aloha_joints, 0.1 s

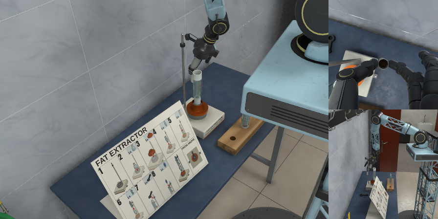R joints 20 67 -20 110 121 34 -60, 615 -334 210, 41 2 -91, 10 -100 2, 21, tips 0 -24 175, 30 94 176, 0 21 177, -30 101 174. Torso joints 835. Camera -6 755 1033, 46 -61 -65, -83 -55 -7
[0.344, 1.165, -0.355, 1.924, 2.104, 0.601, -1.041, 0.14, 0.000, -0.024, 0.175, 0.030, 0.094, 0.176, 0.000, 0.021, 0.177, -0.030, 0.101, 0.174, 0.835]

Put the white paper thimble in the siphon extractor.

[0.332, 1.093, -0.375, 2.018, 2.142, 0.605, -1.041, 0.05, 0.000, -0.016, 0.173, 0.030, 0.094, 0.176, 0.000, 0.008, 0.173, -0.030, 0.100, 0.174, 0.835]
